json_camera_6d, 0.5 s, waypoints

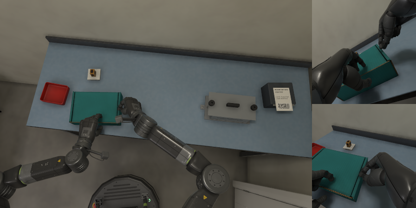R -164 23 989, -59 21 78, 2 -96 27, 0, tips 9 49 121, 20 47 123, 6 43 65, -10 42 59, -21 41 54. L -254 82 984, 15 -16 98, -1 99 16, 23, tips 15 -19 124, 15 -70 124, 6 -43 72, -10 -40 64, -22 -39 58. Base. Camera 1050, 0 -27 -96
{"right": {"position": [-0.164, 0.023, 0.989], "rotation": [-0.809, -0.176, -0.561, 0.021, -0.962, 0.272], "gripper": 0.000, "thumb": [0.009, 0.049, 0.121], "index": [0.020, 0.047, 0.123], "middle": [0.006, 0.043, 0.065], "ring": [-0.010, 0.042, 0.059], "little": [-0.021, 0.041, 0.054]}, "left": {"position": [-0.254, 0.082, 0.984], "rotation": [0.989, 0.036, -0.143, -0.012, 0.986, 0.165], "gripper": 0.023, "thumb": [0.015, -0.019, 0.124], "index": [0.015, -0.070, 0.124], "middle": [0.006, -0.043, 0.072], "ring": [-0.010, -0.040, 0.064], "little": [-0.022, -0.039, 0.058]}, "base": [0.000, 0.000, 0.000]}

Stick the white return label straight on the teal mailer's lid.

{"right": {"position": [-0.077, 0.001, 0.934], "rotation": [-0.810, -0.174, -0.560, 0.020, -0.963, 0.270], "gripper": 0.015, "thumb": [0.012, 0.025, 0.124], "index": [0.018, 0.068, 0.126], "middle": [0.006, 0.043, 0.075], "ring": [-0.010, 0.041, 0.064], "little": [-0.021, 0.038, 0.058]}, "left": {"position": [-0.340, 0.089, 0.926], "rotation": [0.965, 0.007, -0.264, 0.008, 0.998, 0.056], "gripper": 0.011, "thumb": [0.015, -0.028, 0.124], "index": [0.015, -0.064, 0.126], "middle": [0.006, -0.043, 0.074], "ring": [-0.010, -0.040, 0.066], "little": [-0.021, -0.039, 0.058]}, "base": [0.000, 0.000, 0.000]}
